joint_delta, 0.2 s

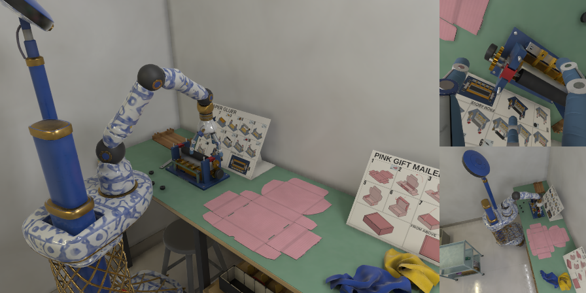R joints 65 31 50 107 -28 55 -78, 456 -188 170, 1 1 -100, 25 97 1, 142, tips 0 -80 147, 69 40 147, -69 41 147. Torso joints 518. Base. Camera -823 -1084 915, 76 49 -43, 52 -85 -6

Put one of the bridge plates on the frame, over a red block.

Rt500497499i502501499m499501499 B500500500
